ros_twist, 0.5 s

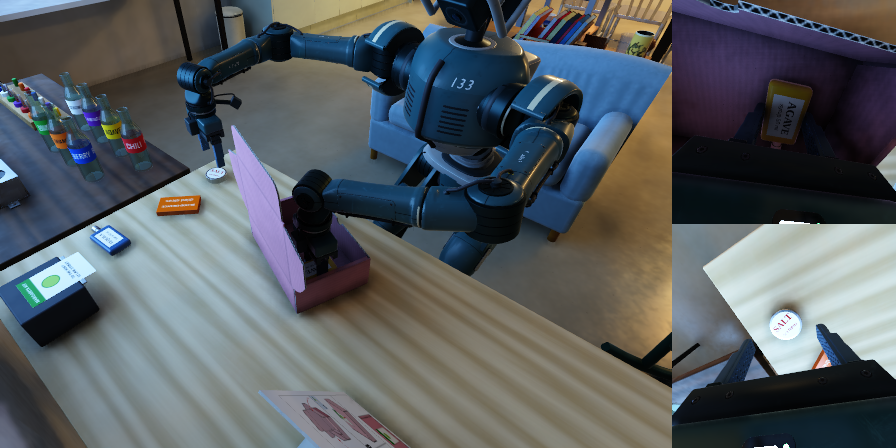R 520 -384 77, -1 -2 -100, 2 100 -2, 86. L 505 65 20, 0 0 -100, 17 99 0, 51. Base. Camera 824 527 671, -46 -57 -68, -79 61 2

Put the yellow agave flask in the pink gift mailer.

right_twist: {linear: {x: 0.000, y: 0.000, z: 0.000}, angular: {x: 0.00, y: 0.00, z: 0.00}}
right_gripper: {position: 0.086}
left_twist: {linear: {x: 0.000, y: 0.000, z: 0.014}, angular: {x: 0.00, y: -0.01, z: 0.00}}
left_gripper: {position: 0.084}
cmd_vel: {linear: {x: 0.000, y: 0.000}, angular: {z: 0.000}}
